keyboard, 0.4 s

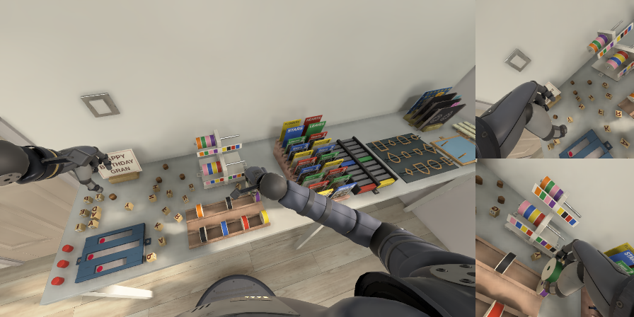R 49 600 357, -2 100 8, -28 -8 96, 30, tips 15 15 125, 15 77 126, 6 44 66, -10 40 59, -21 40 53. L -367 400 269, 0 100 0, 13 0 -99, 38, tips 15 -10 124, 15 -83 125, 6 -43 74, -10 -41 66, -22 -40 59. Base. Camera 1506, 0 77 64, 100 0 0

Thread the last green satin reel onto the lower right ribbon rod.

R> d32 f2 w79 i8 j3 x15 middle 0 0 -1 little 0 0 -1
